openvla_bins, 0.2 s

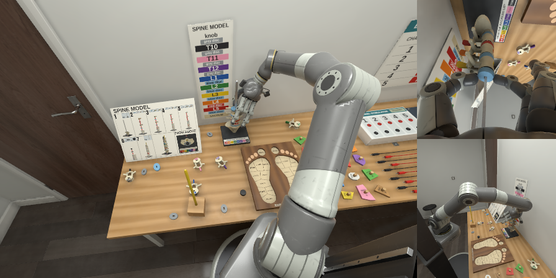R 133 -152 949, -49 59 64, 10 77 -63, 28, tips 0 -28 157, 30 97 175, 0 23 160, -30 98 175. Base. Camera 858, -8 -63 -77

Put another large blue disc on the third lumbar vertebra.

128 128 128 128 128 128 55 128 125 128 128 128 128 128 131 128 128 128 128 128 128 128
